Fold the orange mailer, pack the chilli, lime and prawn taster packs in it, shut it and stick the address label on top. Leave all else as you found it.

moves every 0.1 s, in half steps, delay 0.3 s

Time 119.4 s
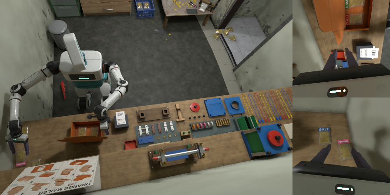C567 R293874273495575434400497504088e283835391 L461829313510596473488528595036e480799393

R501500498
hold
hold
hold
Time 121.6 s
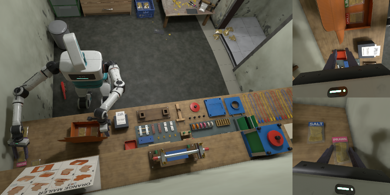C567 R291889271494573432400496505059e283841391 L462829313511596474489528596036e478798393

hold
R500494500
R503456499
R507420499
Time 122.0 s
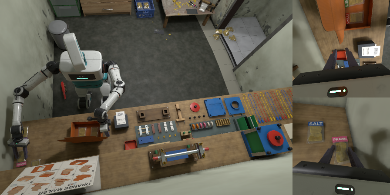C567 R291889271494573432400495504056e284841391 L462829313511596474489528596036e478798393

R508438502500500500503
hold
hold
hold
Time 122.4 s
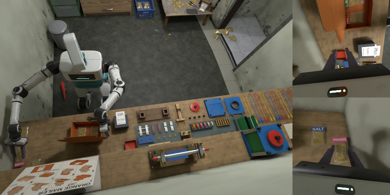C567 R291878271493573432400495505056e284837390 L462829313511596474489528596036e478798393

hold
R500500500500500500497
hold
R500500500500500500496
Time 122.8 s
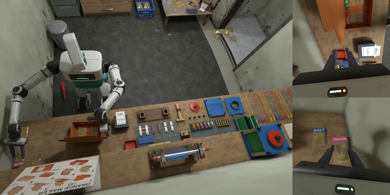C567 R292877271493573432400495505059e284836390 L462829313511596474489528596036e478798393

R500500500498500499509
hold
hold
hold
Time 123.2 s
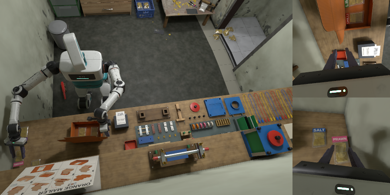C567 R292877271493573432400495505055e284836390 L462829312511596474489528596036e478798393

hold
R498500499
hold
hold
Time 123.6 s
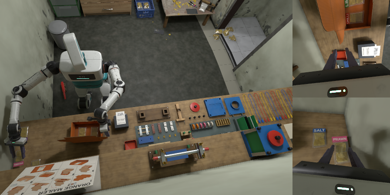C567 R292877271494573432400496505058e283837391 L462829312511596474489528596036e478798393

hold
R541486517503500499500
R584472534504502500500
R599468539504502500500e504480497
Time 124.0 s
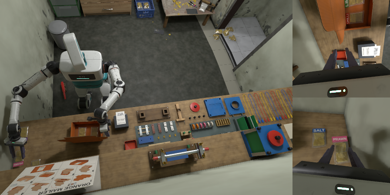C567 R291877271494573432400496505058e283837390 L462829312511596474489528596036e478798393

R598470537504502497500e507480495
R597470536504502497500e516478486
R598470537505502498500e521482482 Le497500501
R600470538e528482477
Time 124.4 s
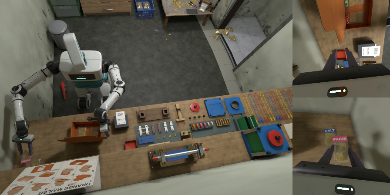C567 R311871279493575434400496506058e284833390 L462829312511596474489528596036e479798393

R599470539504502497500
R597476539505502498500
R597476539
R598480541505502498500
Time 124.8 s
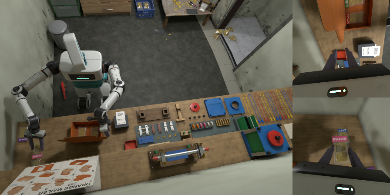C567 R333864287493576436400497508058e289829386 L462829313511596474489528596036e478798393

R599484544
R601488545504500497500
R598490546504502497500
R597492547505502498500
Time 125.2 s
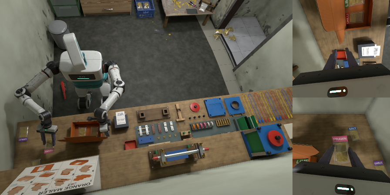C567 R352860295493578438400498509058e297826381 L462829312511596474489528596036e478798393

R597492547
R598494546503502499500e570478483
R598494546504502497500
R597494547505500498500
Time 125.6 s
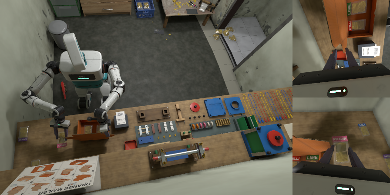C567 R374858306493580440401499510058e310823375 L462829312511596474489528596036e478798393

R601496549505500498500
R602504548504500497500
R594520541504500497500
R562556524
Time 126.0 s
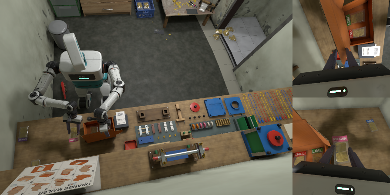C567 R395857316492582443401499512058e327819372 L461829312511596474489528596036e478798393

R530588507
R511594497
R504584493
R504572493
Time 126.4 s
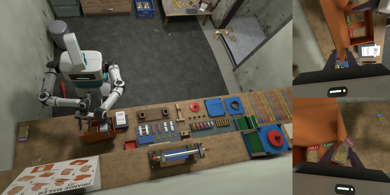C567 R412865324493583445401499512058e343820372 L462829313511596474489528596036e478798393

R507564495501498498518
R512548499
hold
R520520506503498495500 L505502498
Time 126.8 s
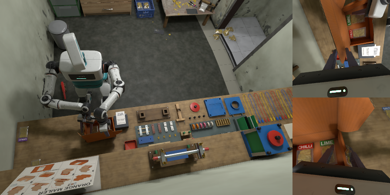C567 R411881321491582444401498513061e343830370 L461828313511596473490528595036e478798393

hold
hold
R505506503 L496498500
hold
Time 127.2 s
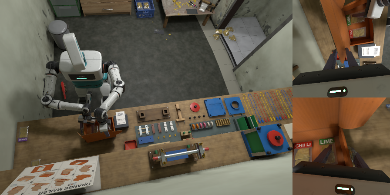C567 R412884321492583445401498512080e344831370 L462829313511596474489528596036e478798393

L501502498
hold
hold
R494506499501500498515
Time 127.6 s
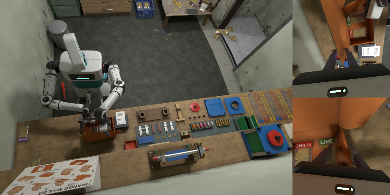C567 R412884321493583445401499512079e343831370 L462829313511596474489528596036e478798393

R480500499
R476484507
R474464518498502499500
R480448528
R483438536500500500490
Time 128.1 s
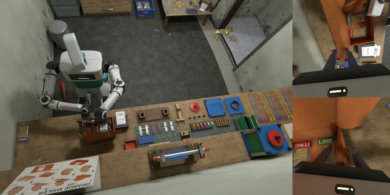C567 R410884321493583445401499512078e341831370 L462829312511596474489528596036e478798393

R480438537500496500500
R472444531500490500500
R458462514502480501500
R449480498502474501500
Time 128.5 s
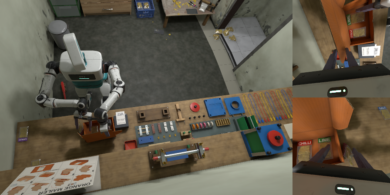C567 R405871329494583444401500511094e334825371 L462829312511596474489528596036e478798393

R464492495500482500500
hold
hold
hold
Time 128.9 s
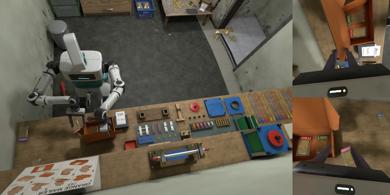C567 R396865331503583444400500496084e320823372 L461829312511596474489528596036e478798393

hold
hold
R474506511498472499500
R450516521496446500500
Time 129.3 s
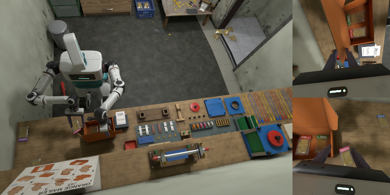C567 R396865331503583444400500495084e320823372 L462829312511596474489528596036e478798393

R447534524496448498500
R464552521498460499500
R482574513498478499500
R494588506
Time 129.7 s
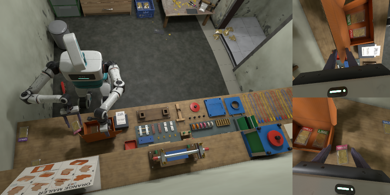C567 R388869334520581445406500467084e301829378 L461829312511596474490528596036e478798393

R500580504 L500500500
R501560503502500501474
R500532500
hold
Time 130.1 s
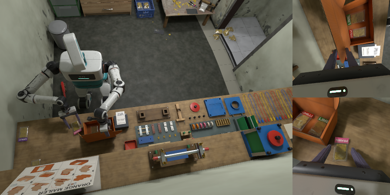C567 R385884336525581447410500457084e294837382 L462829312511596474489528596036e478798393

R500502500500500500500
hold
hold
R502496501
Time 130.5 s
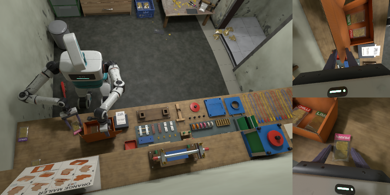C567 R385890336525581447410500457060e294841382 L462829313511596474489528596036e478798393

R500470500e504480497
R501438498e500460496
R501416498
R500408500
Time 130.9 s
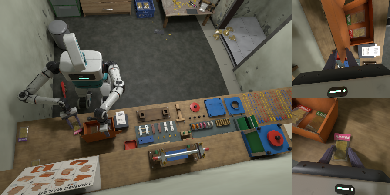C567 R385889336525581447410500457058e294841382 L462829312511596474489528596036e478798393

R500400500
R500404500
R500440500
hold
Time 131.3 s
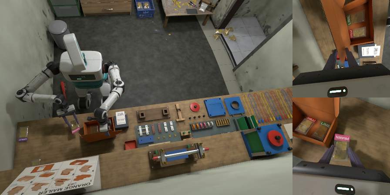C567 R385870336525581447410500457058e295832382 L462829313511596474489528596036e477799393

hold
hold
R500500500
hold
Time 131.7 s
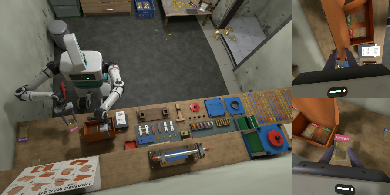C567 R385859336525581447410500457058e297825381 L462829312511596474489528596036e477799393

hold
hold
B500500504
B500500518
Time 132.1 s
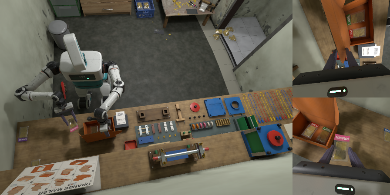C567 R385859336525581447410500457058e297825381 L462829312511596474489528596036e477799393

L502500501 B500500535
R504500500 B500500546
L504500502 B500500546
B500500535
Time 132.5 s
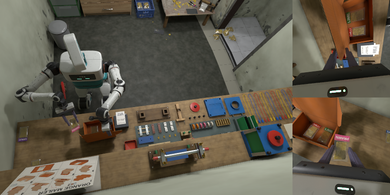C567 R390859336527581448411500454058e299826379 L467829315512596474486528595036e479799395

L498500499 B500500516
R496500500 L495500497
hold
hold
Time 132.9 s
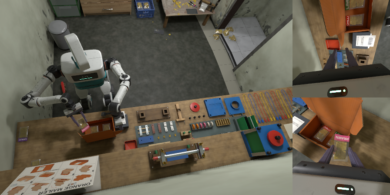C567 R406859336533581452417500444058e311825367 L486829325515596475474528593036e488799407

hold
hold
hold
R543498509502514501500 Le511494501
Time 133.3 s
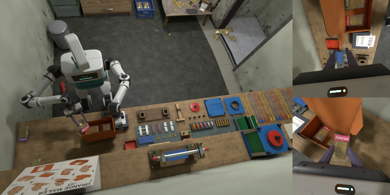C567 R405859336533581452417500444058e311826367 L485829325515596476475528593036e488799407

R585496516502528501500
R600492504502534501500
R594494485502534501500
R589502468502536501500
R583516460502534501500
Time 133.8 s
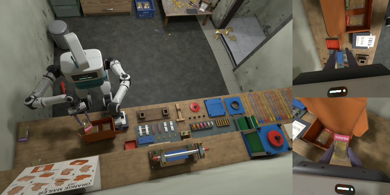C567 R415859338528582449412500453058e324821364 L485828325515596475475528593036e489798407

R556550467500520500500
R531582476
R513590484499500497500
R506584489
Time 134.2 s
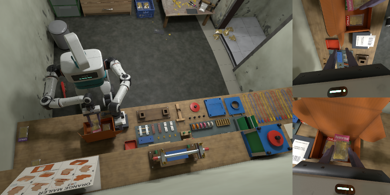C567 R434860332512583446402499478058e353818364 L485829325515596476475528593036e489798407

R500570491
R500556491500500500520
R502532496
hold
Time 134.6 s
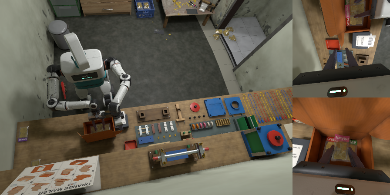C567 R439878329511583445402500481058e357827363 L485829325515596476475528593036e489798407

R500500500
hold
hold
hold
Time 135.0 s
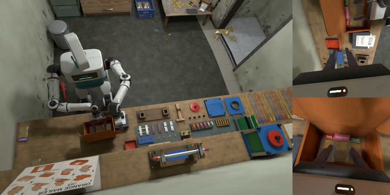C567 R439886328511583445402500481078e357831363 L485829325515596476475528593036e489798407

hold
R498456504
R498410508
R496392512
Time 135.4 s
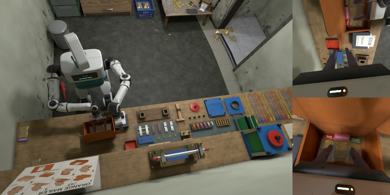C567 R439886327511583445402500481078e357831363 L485829325515596476475528593036e489798407

R493398510499496502460
R485414503500484509460
R474430497502470517460
R467444494501456523500
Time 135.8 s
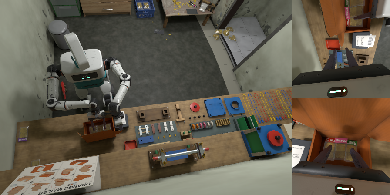C567 R438870329511583445402500481078e357823364 L485829325515596476475528593036e489798407

R464454492501446528460
R462458491503442529481
R459458487502444530500
R458458489500444530500
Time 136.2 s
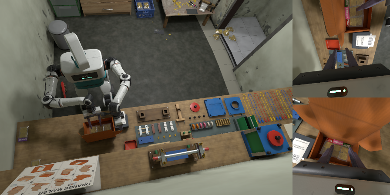C567 R432852329513585449412487455041e349813364 L485829325515596476475528593036e489798407

R460460490502442530500
R458460489502442530500
R458460489502442530500
R460462490502442530500
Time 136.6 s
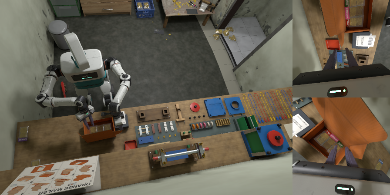C567 R423843326515589456444471422033e343808365 L485829325515596476475528593036e489798407

R465466488501444528503
R471470487501450528500
R474476486503462524500e509466516 L498500499
R481482485506500510500e514468516 L491502500
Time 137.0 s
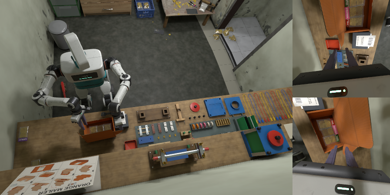C567 R415835324512592463484465408033e341805367 L485829325515596476475528593036e489798407

R485486485508542493500e522480510 L482502500500498500500
R492494485509560487500e523480512 L479502498
R495498484509562487500e530480512 L479502498499498502500
R498498483508562489500 L479502498499496502500
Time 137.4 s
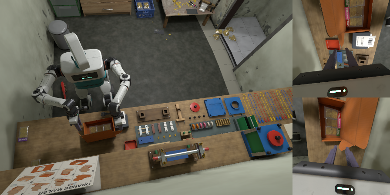C567 R409829321506595469505468405036e344798370 L483829325515596476474528593036e488798406

R501502485509562487500 L479502498
R502504483509562487500
R500504482508558489500 L496500500
R501502489506536494500
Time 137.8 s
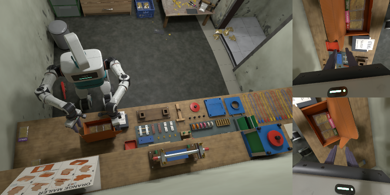C567 R408829318502596473463476410036e350795372 L479829324515596475472528592036e487798406

hold
hold
hold
R500534491497496501500 L507534490500502500500
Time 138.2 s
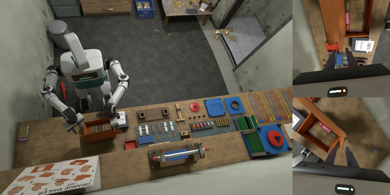C567 R409829314500598480429486431036e358796373 L477829324515596476472528592036e486798405

R500568484499494502500 L512566482
R499576481 L512576477500502500500
R500562487500498500465 L509560482500502500464
R500536496 L506532494
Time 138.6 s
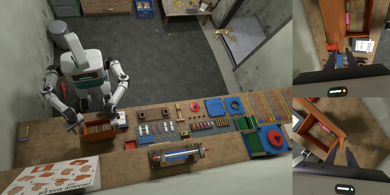C567 R408832314500598479430485430036e356797372 L478832323515596475473528592036e487799405

R497512501 L499510502
R499500506 L499502506
R500502509 L497500510
R499506515500500500500 L495500513500498500500
